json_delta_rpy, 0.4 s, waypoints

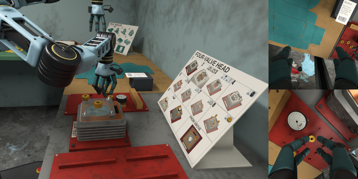R 436 -205 871, -1 0 -100, -90 -43 1, 18, tips 19 -17 131, 19 17 131, -19 17 131, -19 -17 131. L 518 135 1089, 0 0 -100, 0 -100 0, 112, tips 19 66 131, 19 -66 131, -19 -66 131, -19 66 131. Base. Camera 155 -934 1213, 47 80 -38, 87 -48 7

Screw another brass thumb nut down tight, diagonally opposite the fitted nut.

{"right": {"position": {"x": 4.2, "y": 4.1, "z": -43.3}, "rotation": {"roll": 0.2, "pitch": -0.7, "yaw": 5.0}, "thumb": {"thumb_x": 0.0, "thumb_y": 0.1, "thumb_z": -0.3}, "index": {"index_x": 0.0, "index_y": 0.2, "index_z": -0.5}, "middle": {"middle_x": 0.0, "middle_y": 0.5, "middle_z": -0.4}, "ring": {"ring_x": 0.0, "ring_y": -0.3, "ring_z": -0.1}}, "left": {"position": {"x": -0.6, "y": -0.3, "z": 0.3}}}
